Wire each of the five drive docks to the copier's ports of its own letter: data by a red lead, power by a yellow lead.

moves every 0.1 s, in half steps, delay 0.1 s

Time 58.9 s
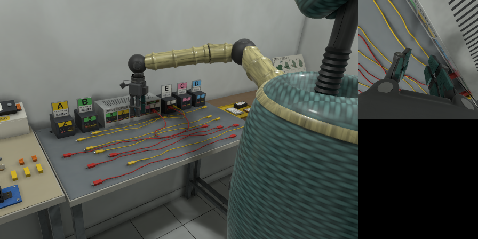C524 R447626549499600500524500597044e565548555

R415504432500464500500e411494478
R417506435500464500500e413496474
R418510438499464502500e412500472
R416506434501466503500e416502469
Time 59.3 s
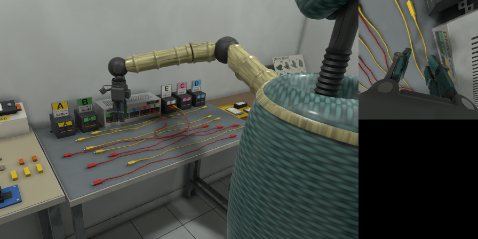C524 R428628535500600499496501600044e546547549

R415506432501466503500e414504466
R415506432499464502500e414506461
R417508435499464502500e418506459
R427506443501470503500e426510461
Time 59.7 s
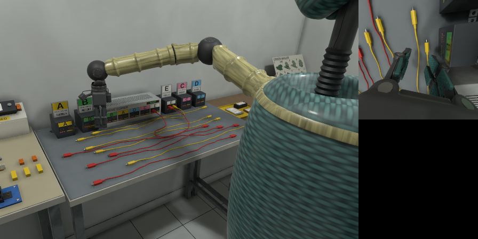C524 R410629520499600499470501595044e527548540

R436504451502474501500e440510465
R454502464502484501500
R469502475499494502500
R486502487
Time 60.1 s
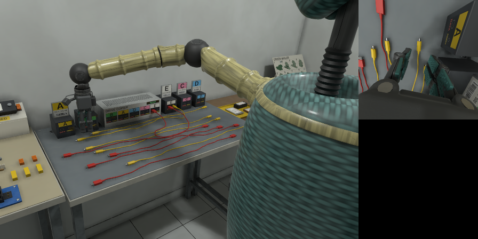C524 R399630512499600499458501591044e516550534

hold
hold
hold
hold
R500500500
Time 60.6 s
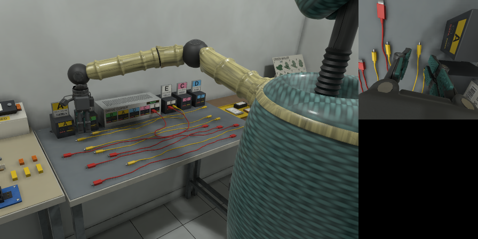C524 R398630511499600499458501591044e515550534

R502500501
R502500501
hold
hold
R498510499501486498477
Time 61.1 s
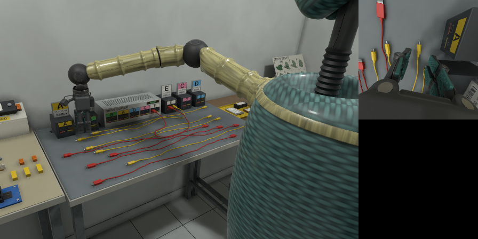C524 R399630511498600499458501591044e516550534

R497522498503472499500
R495528497503470499500e492518498
R497528498500476500500e493522500
R498532499500486500500e496518500
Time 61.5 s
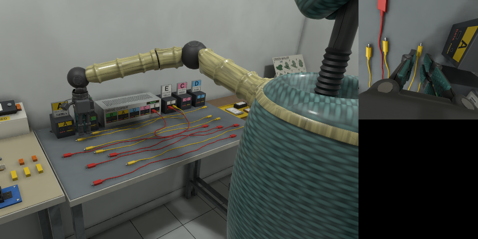C524 R398635511499600500442500582021e514553533

R498536499e496518500
R499530497
R501520498
hold
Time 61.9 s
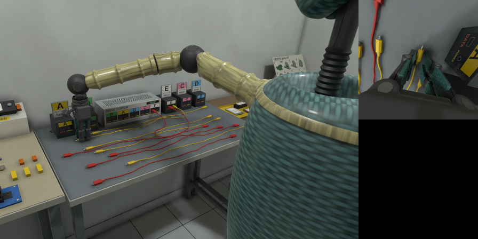C524 R397642511499600499439500579021e513556533

R500502500
R500502500500500500479
hold
hold
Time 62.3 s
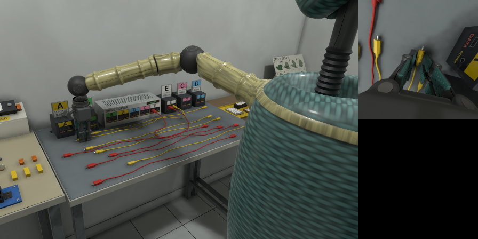C524 R398643511499600500439500579016e513556533

hold
hold
hold
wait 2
R499482497
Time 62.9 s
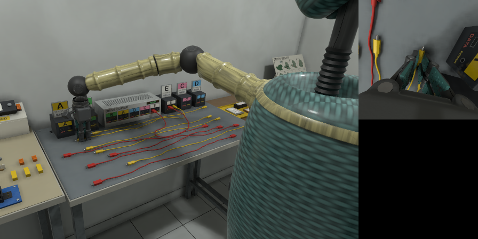C524 R398643511499600500439500579011e513556533

R500462500
R509446505500506500500e517480507
R522444513500516500500
R541456529500526500500
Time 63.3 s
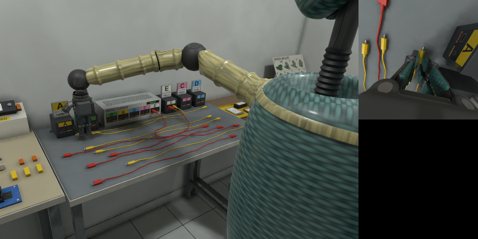C524 R400633513499600500444500583011e516552535

R557470541498532499500
R568482547498536499500e568486538
R569490548500536500500e570496539
R570496546501536498500
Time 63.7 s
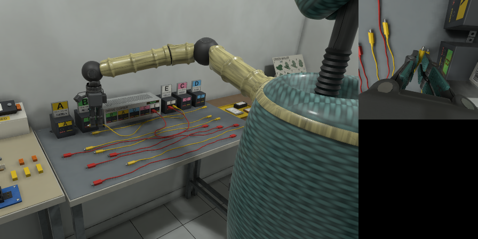C524 R413629522498600500466500594011e531548543

R569496545501536498500
R568496547500538500500
R569496548498538499500e572502528
R569496548499536497500e573506526
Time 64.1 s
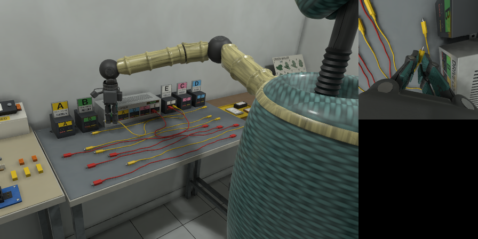C524 R429628533498600500494500600011e546547549

R569496548501536498500e572504524
R569494545500536500500e571502521
R569494545500536500500e570502518
R568496547501536498500e570504515
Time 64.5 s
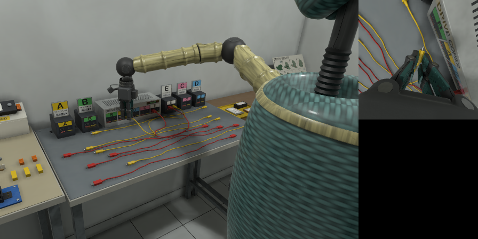C524 R444627543498600500522500598011e562548554

R568496547501536498500e571506514
R569496548501536498500e572508512
R570496546500536500500e570514511
R569494545500536500500e571516509
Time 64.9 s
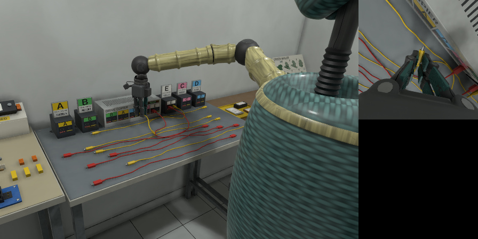C524 R459626554499600501547500588011e578550557

R568496547499536497500e570516507
R568496547499536497500
R568496547501536498500
R563496546500536500500
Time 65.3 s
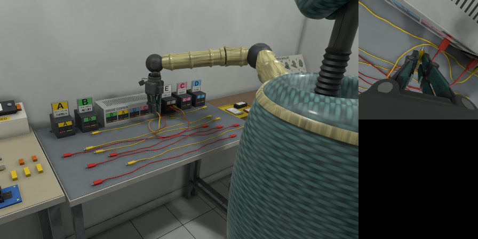C524 R474626564499600500570500572011e593553558

R555498549500532500500
R534504545501520498500
R512510539
R492520533
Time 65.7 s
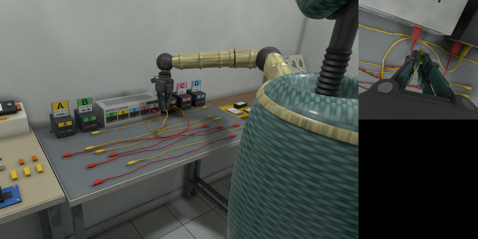C524 R482627574500600500580500560011e600556558

R484528528e480506502
R485528517e485512503
R493524508e490506501
R497514501
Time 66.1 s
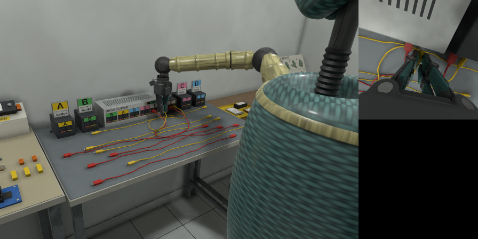C524 R479633579500600500580500560011e597557558

hold
hold
hold
hold
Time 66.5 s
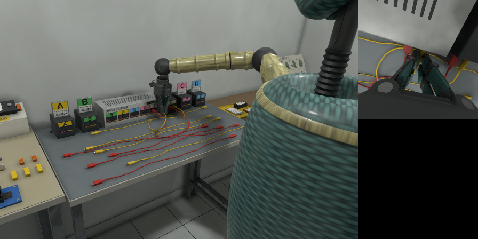C524 R479634579500600501580500560011e596557558

hold
R500498500
R499498502
R495498504
R494498506
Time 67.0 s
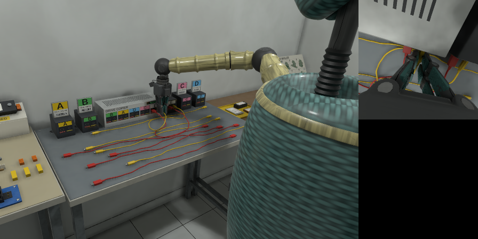C524 R479633579500600500580500560011e596557558

R494498506
R494498506
R492498509
R491498511
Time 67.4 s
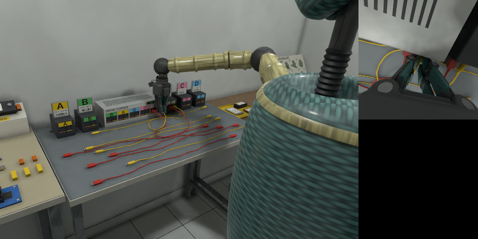C524 R478634580500600500580500560011e594556558

R491498511
R490498513
R490498513
R489498515
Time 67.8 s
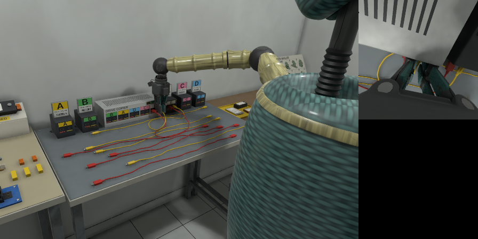C524 R477634581501600499580500560011e593556558

R487498518
R499500502502500501500
R500500500
hold
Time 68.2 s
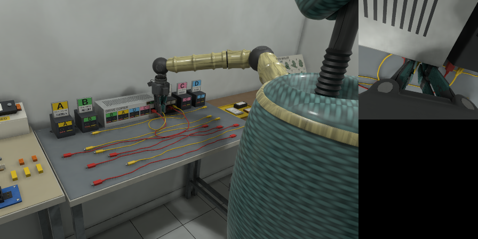C524 R477634581501600499580500560011e593556558

R498500499502500501500
hold
hold
R497498501501500503510
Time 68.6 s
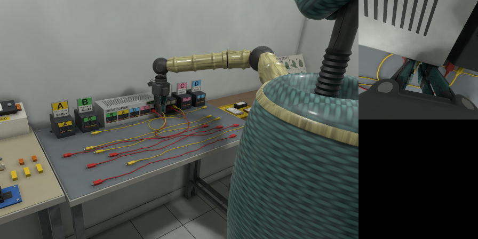C524 R477634581500600500580500560011e593556558

R497496501501500503506
R497496501502500501500
hold
R500492496
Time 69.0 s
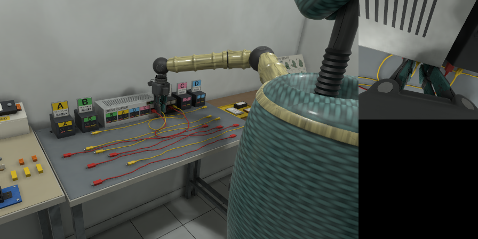C524 R477633582500600500580500560017e593556558

R502474497
R499462490
R490460478
R476468463500496500527
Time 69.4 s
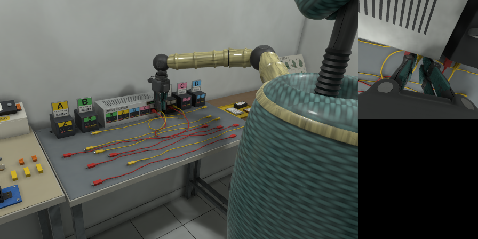C524 R476627579499600501580500560017e594554558

R463482448500488500500
R457492440500478500500e466490499
R452496439500470500500e457492498
R452498444500464500500e455490497
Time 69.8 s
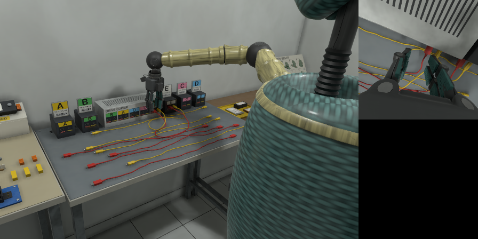C524 R467625568499600501570500571044e586551557

R448500446500462500500e452486495
R446502450500464500500e447490495
R444504453499464502500
R441504454499464502500
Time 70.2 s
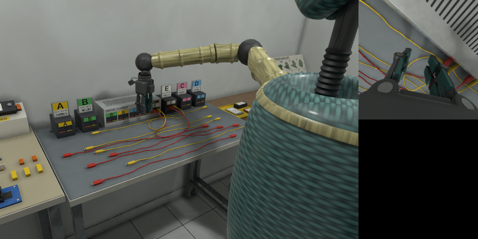C524 R455625557499600500547500588044e575549556

R440504456500464500500
R439506457500462500500
R441506458500462500500e440502488
R441506458499464502500
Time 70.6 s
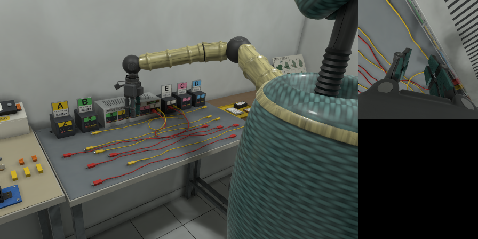C524 R442626548499600500521500598044e561547553

R441506458499464502500
R439504457500464500500
R439506457500464500500e439502481
R439506457499464502500e439508481
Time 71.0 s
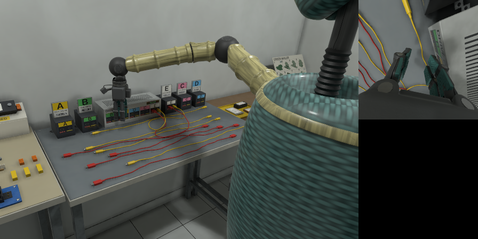C524 R429628539500600499493501600044e547547549

R441506458499462502500e442510480
R441506458502464501500e441508477
R441506458502464501500
R448506462499470502500
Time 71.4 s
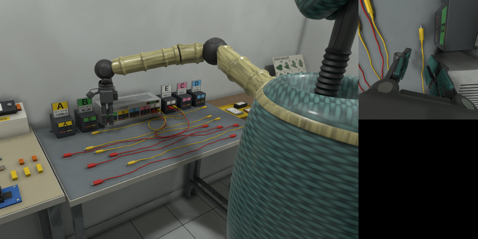C524 R416630530500600499466500594044e534549544

R461502472499482502500
R477500484502492501500
R489500491
hold
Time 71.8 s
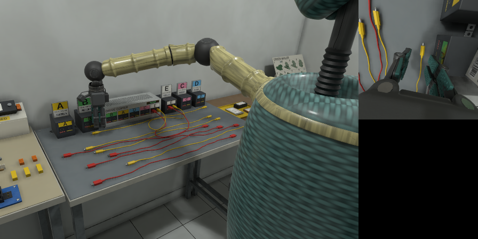C524 R410630526499600500458500591044e528549541

hold
hold
hold
R498508503503486502477
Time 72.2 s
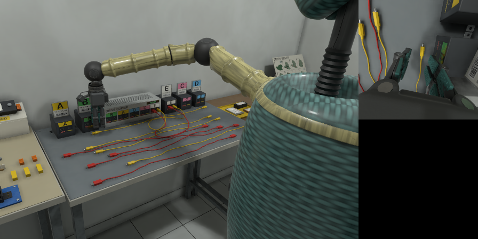C524 R410630526499600500458500591044e528549541

R496516507507472504500e501510503
R495522509509470505500e504514505
R495524509507474504500
R497528505505484503500
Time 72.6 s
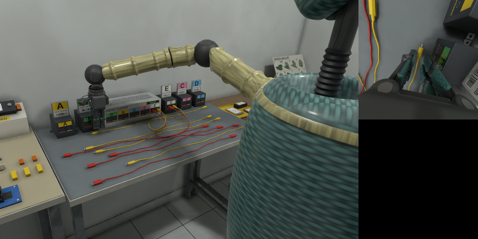C524 R409635528496600504441494580021e528551542

R496534502
R498530499500500500500
R500522500
R501510498
